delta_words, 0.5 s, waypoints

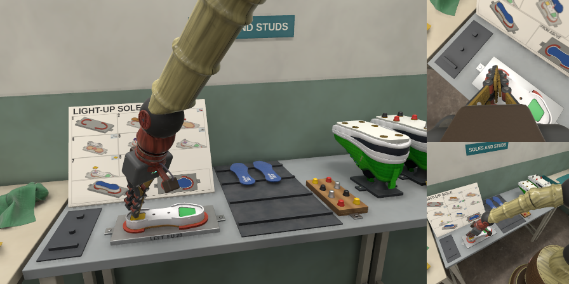R -204 345 605, -38 86 33, 66 0 75, 0. Base. Camera 1202, -1 30 95, 100 4 0

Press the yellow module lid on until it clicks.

R right 34 up 31 away 14 tipright 1 open 40 B500500500
